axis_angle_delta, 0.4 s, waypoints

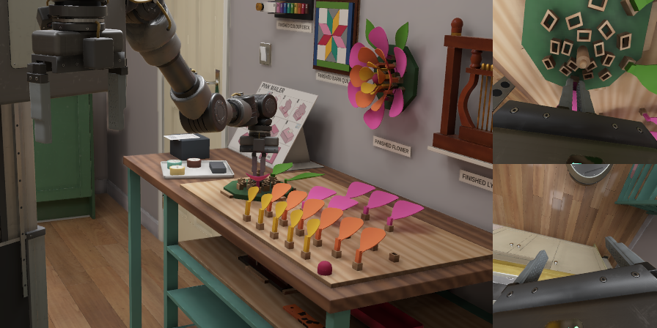R 505 -278 1261, 0 0 -100, 0 100 0, 110. L 50 782 908, 12 -18 -98, 84 54 0, 9. Base. Camera 1203 -893 1432, -57 79 -23, 81 59 2

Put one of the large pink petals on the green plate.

right position: 0.0 0.0 0.0
left position: 0.0 0.0 -0.7; rotation: 0.71 0.70 0.05 0.1; gripper: 0.9
